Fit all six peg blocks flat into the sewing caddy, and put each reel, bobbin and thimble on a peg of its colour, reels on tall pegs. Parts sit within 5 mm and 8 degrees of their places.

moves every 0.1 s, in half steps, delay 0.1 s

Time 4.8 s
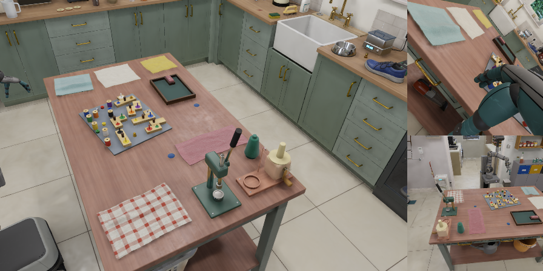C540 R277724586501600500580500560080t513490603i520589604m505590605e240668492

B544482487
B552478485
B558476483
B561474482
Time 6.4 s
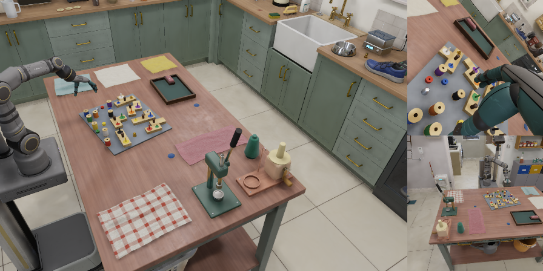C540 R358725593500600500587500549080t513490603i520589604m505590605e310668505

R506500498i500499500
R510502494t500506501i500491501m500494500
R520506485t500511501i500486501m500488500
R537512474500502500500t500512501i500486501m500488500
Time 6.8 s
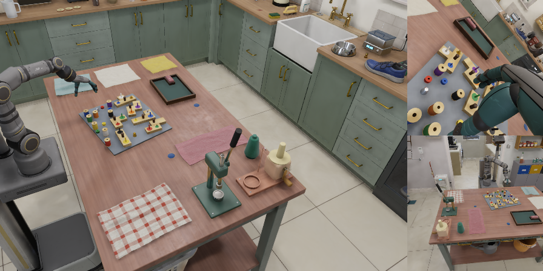C540 R359725592500600500587500549079t513493604i520583605m505587605e310668504

R553518461500504500500t500512500i500488500m500488500
R571524447500508500500t500511500i500489500m500488500
R582528438500510500500t500512500i500490500m500488500
R590530435500512500500t500512500i500489500m500488500
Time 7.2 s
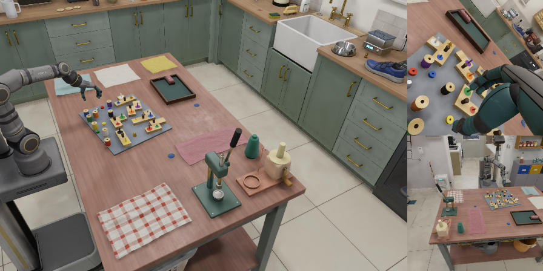C540 R369728585500600500589500546049t513507605i520568606m505571605e310668503

R592532434500510500500t500511500i500495500m500489500
R593532431500510500500t500508500i500495500m500495500
R593532431500512500500t500503500m500496500
R591532432500512500500t500499500m500499500
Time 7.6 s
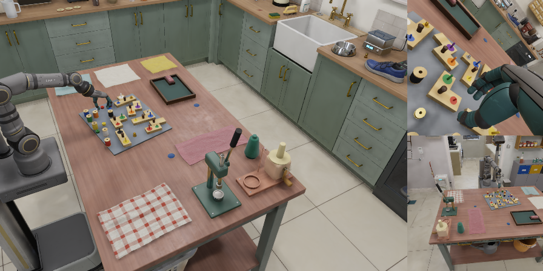C540 R386734573500600500592500540028t513519605i520560606m505560605e311668504

R592532434500512500500t500507499i500495499m500494499
R591532432499512498500t500502500i500499500m500499500
R588534435499510498500
R576536443499508498500i500502500
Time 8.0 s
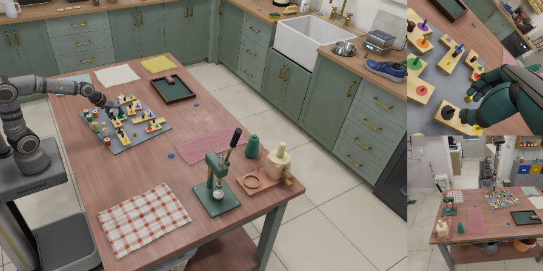C540 R403740561500600500595500532022t513522604i520556605m505557605e316668508

R561538455500506500500
R538536471
R520530485
R507520495
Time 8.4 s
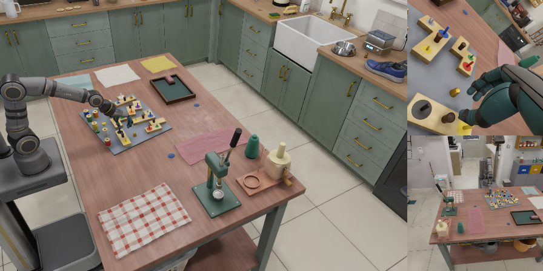C540 R413747553499600500596501529024t513521605i520558605m505558605e323669513

hold
hold
hold
R496502500
R490508498
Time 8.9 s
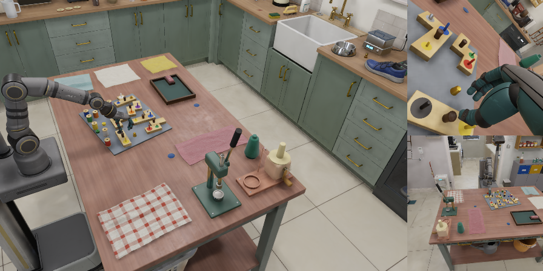C540 R413749553500600500596500529024t513521605i520558605m505558605e324669514

R483516496
R481522495
R483530496
R491532499
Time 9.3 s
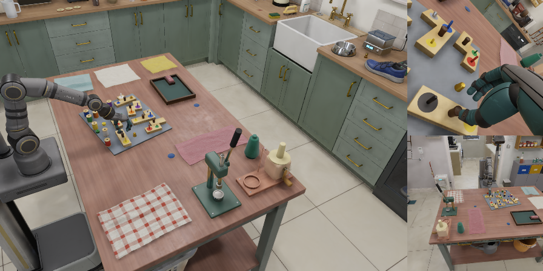C540 R411752552500600500596500529024t513521605i520558605m505558605e323669513

R497530499
R500522500
hold
hold
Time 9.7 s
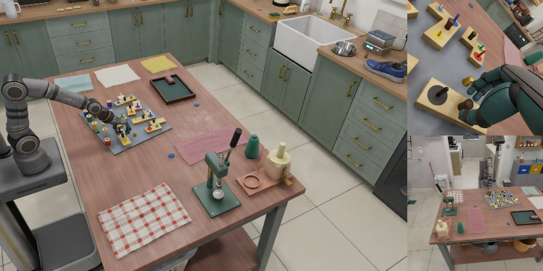C540 R410757552500600500596500529024t513521605i520558605m505558605e324669515

hold
R502502499t500504500i500498500m500497500
R502504499t500506500i500495500m500495500
Rm500495500
Rt500505500i500495500m500495500
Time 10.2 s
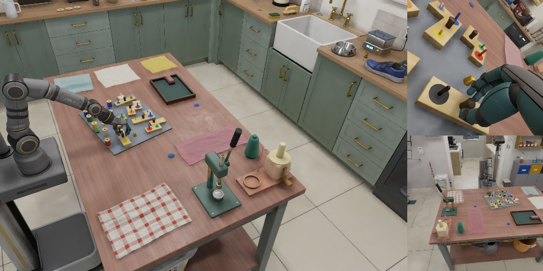C540 R410758552500600500596500529019t513524605i520556605m505556605e325669515

Rt500504500i500495500m500496500
Rt500503499i500499500m500498499
Rt501509497i499497499m500496498
Rt501513495i499495498m500494497
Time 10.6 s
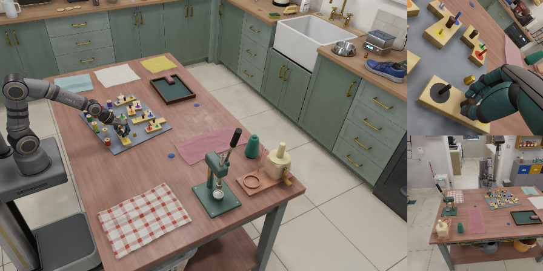C540 R409758552500600500596500529010t513528605i520551605m505551606e325669515

Rt501513495i499494498
Ri499494498m500493497
hold
hold
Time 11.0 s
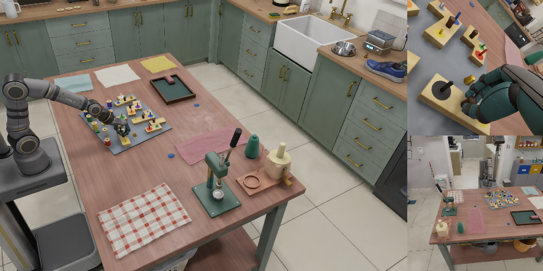C540 R409758552500600500596500529007t513531603i520551605m506551605e325669515

R502492499m499493497
R502480499t500512496i499493498
R502462499
R506448498m500493497
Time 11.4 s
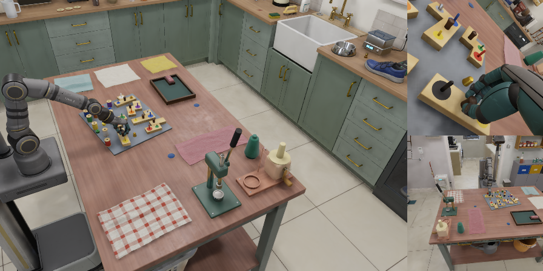C540 R410756552500600500596500529007t513530604i520550605m505551605e324669515

R529448492
R558458484500502500500
R590478476
R607494471500504500500
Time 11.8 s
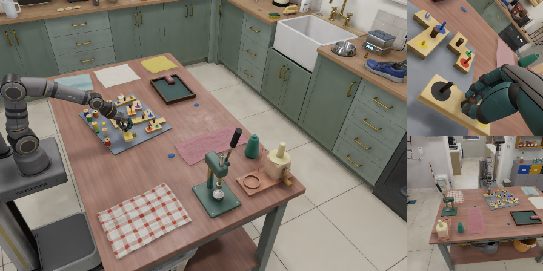C540 R416747550500600500596500529007t513530604i520550605m506550605e324669514

R614504468
R616508467
R615510465501502497500
R615512465501504497500
